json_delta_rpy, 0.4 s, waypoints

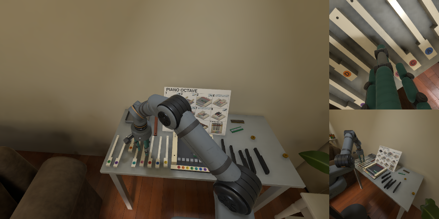R 503 332 56, 0 0 -100, 1 -100 0, 46. Base. Camera 23 176 799, 74 6 -67, 8 -100 0

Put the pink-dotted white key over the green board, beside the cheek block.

{"arm": {"position": {"x": 0.0, "y": 1.1, "z": -28.8}}, "base": {"forward": 0.1, "left": 0.0, "turn_left": 0.0}}
